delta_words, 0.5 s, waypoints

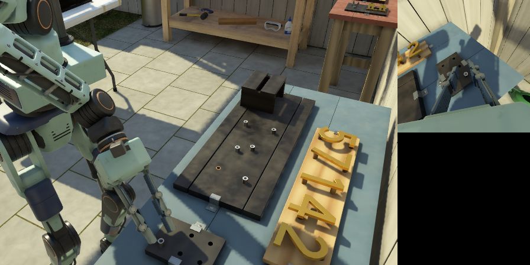R -82 580 457, 49 63 -60, -78 0 -63, 32. Base. Camera 633, 0 60 80, 100 0 0

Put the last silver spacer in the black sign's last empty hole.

R left 1 down 21 near 1 B500500500
